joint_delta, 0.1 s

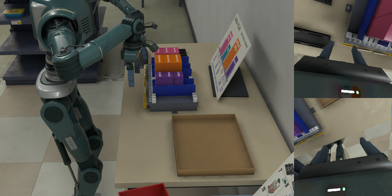R joints 106 84 -94 131 -81 97 -117, 316 -327 1101, 0 0 -100, -26 -97 0, 102. L joints 75 58 -94 124 63 -75 66, 398 213 946, 20 -2 -98, -6 -100 1, 59. Torso joints 479. Base. Camera 261 -1657 1797, 6 86 -51, 100 -9 -3

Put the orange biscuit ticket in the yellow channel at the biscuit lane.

R500500500500500501500500 L496592509480528539392500 B500500500
